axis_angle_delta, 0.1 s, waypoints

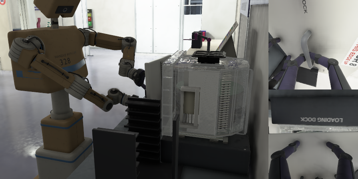R 579 -33 971, 98 -7 -19, 7 100 0, 76, tips 0 -47 146, 0 46 147. L 570 -13 1087, 85 -48 -21, 22 -2 97, 0, tips 0 -2 140, 0 -10 147. Base. Camera 885 -1255 1455, -31 91 -29, 95 32 -2

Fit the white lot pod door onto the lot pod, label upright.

right position: 0.7 0.1 0.3; rotation: 0.98 -0.19 0.01 1.8; thumb: 0.0 0.1 0.0; index: 0.0 0.1 0.0
left position: 0.5 -0.3 0.4; rotation: 0.99 0.14 0.00 1.1; thumb: 0.0 0.7 0.3; index: 0.0 0.9 -0.3
base: 0.0 -0.1 0.0
